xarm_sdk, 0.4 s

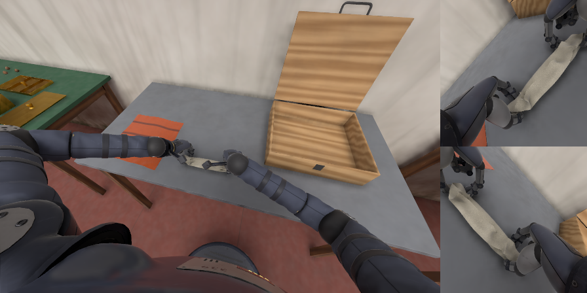R 489 81 816, 1 1 -100, 95 32 1, 32, tips 15 21 124, 24 69 125, 6 68 125, -10 40 66, -21 39 60. L 486 281 816, 1 0 -100, -96 27 -1, 31, tips 15 -22 124, 23 -69 125, 6 -68 125, -10 -40 66, -21 -39 60. Base. Head 15 52. Camera 123 20 1439, 60 16 -79, 26 -97 0
right.set_servo_cartesian([489.2, 80.7, 816.0, 179.3, -0.1, 108.5])
right.set_gripper_position(287)
right.move_thumb(15.3, 21.2, 124.1)
right.move_index(23.8, 69.1, 125.4)
right.move_middle(5.9, 68.1, 125.1)
right.move_ring(-9.9, 40.2, 66.2)
right.move_little(-21.2, 39.3, 59.6)
left.set_servo_cartesian([486.0, 281.0, 815.7, -179.3, -0.1, -105.6])
left.set_gripper_position(276)
left.move_thumb(15.3, -22.5, 124.3)
left.move_index(23.5, -68.9, 125.4)
left.move_middle(6.3, -68.4, 125.1)
left.move_ring(-10.0, -39.9, 66.4)
left.move_little(-21.1, -38.9, 59.7)
base.move(0.0, 0.0, 0.0)
head.move(14.9, 52.0)

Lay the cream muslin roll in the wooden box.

right.set_servo_cartesian([492.3, 80.7, 816.0, 179.3, -0.1, 108.5])
right.set_gripper_position(175)
right.move_thumb(15.4, 27.1, 124.1)
right.move_index(23.8, 61.3, 125.5)
right.move_middle(5.9, 60.1, 125.1)
right.move_little(-20.8, 39.3, 59.5)
left.set_servo_cartesian([488.8, 281.3, 815.5, -179.3, -0.1, -105.6])
left.set_gripper_position(162)
left.move_thumb(15.3, -28.7, 124.3)
left.move_index(23.5, -61.1, 125.5)
left.move_middle(6.3, -60.3, 125.2)
left.move_ring(-10.0, -39.8, 66.3)
left.move_little(-20.8, -38.9, 59.7)
head.move(14.8, 51.9)
